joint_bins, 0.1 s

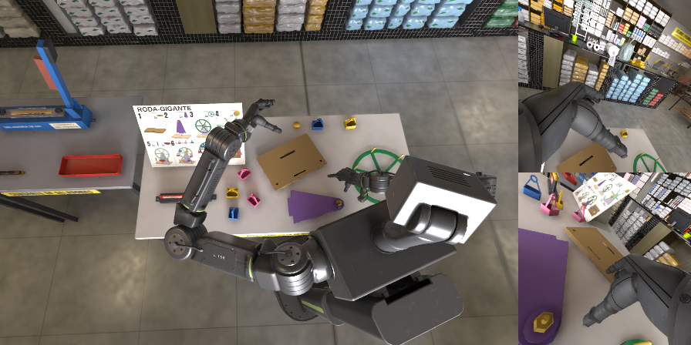R joints -9 62 -47 128 -2 -34 56, 311 -169 77, 6 17 -98, 90 42 13, 56, tips 13 -7 104, 13 86 105, 5 36 63, -8 34 55, -18 33 50. L joints 55 51 -33 119 89 -56 67, 480 79 505, -17 -87 -47, -98 19 0, 81, tips 13 10 103, 18 -89 104, 3 -89 105, -11 -90 102, -24 -88 86. Torso joints 814. Base. Camera 78 299 1228, 33 -14 -93, -38 -93 1

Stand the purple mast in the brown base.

142 131 115 126 143 132 109 176 128 128 128 128 128 128 128 128 128 128 128 128 128 128 128 128 128 128 128 128 128 128 255 128 128 128 128 128 128 128 128 128 128 128 128 128 128 128 128 128 128 128
